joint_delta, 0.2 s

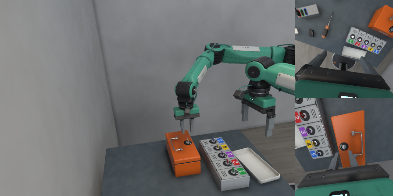R joints 100 27 -110 73 -77 78 -36, 715 -185 164, 0 -1 -100, 98 -19 0, 30. L joints 101 31 -86 98 -79 98 -112, 579 109 305, 0 0 -100, 0 -100 0, 110. Torso joints 630. Camera 1120 729 763, -22 -90 -38, -95 29 -11

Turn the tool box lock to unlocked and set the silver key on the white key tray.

R489496497498493488505500 L500500500499500500500500
